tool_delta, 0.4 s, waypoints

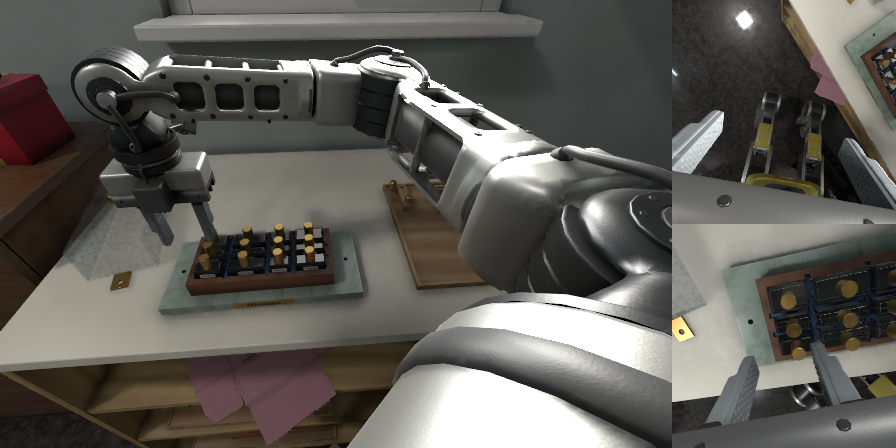R -220 302 314, -1 100 1, 99 0 13, 50. L -299 47 68, 0 100 0, 69 0 72, 110. Base. Head -46 42. Camera 426, 0 67 74, 100 0 0

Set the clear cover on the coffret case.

R555443479504520460500 L500500500 B500500500 E500500
